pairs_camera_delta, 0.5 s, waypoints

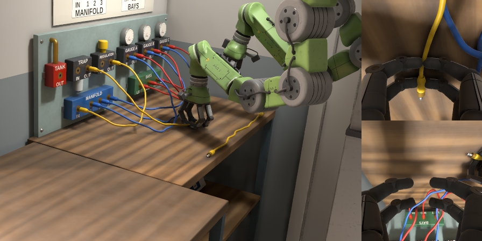R 155 -153 1886, -35 83 43, -45 25 -86, 23, tips 19 -19 131, 18 19 131, -18 19 130, -18 -19 131. L 45 22 1777, -9 94 32, -70 -29 65, 0, tips 19 9 129, 18 -6 129, -18 -12 129, -18 11 128. Base. Camera 589, 9 -94 -32

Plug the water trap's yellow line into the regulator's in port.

R: position x=+0 y=+0 z=+0 grip=+1 thumb thumb_x=+0 thumb_y=-1 thumb_z=+0 index index_x=+0 index_y=+1 index_z=+0 middle middle_x=+0 middle_y=+0 middle_z=+0 ring ring_x=+0 ring_y=+0 ring_z=+0 | L: position x=-13 y=-165 z=-60 rotation rx=+11.4 ry=-13.5 rz=+1.2 thumb thumb_x=+0 thumb_y=-18 thumb_z=-13 index index_x=+0 index_y=+26 index_z=-23 middle middle_x=+0 middle_y=+27 middle_z=-20 ring ring_x=+0 ring_y=-26 ring_z=-20
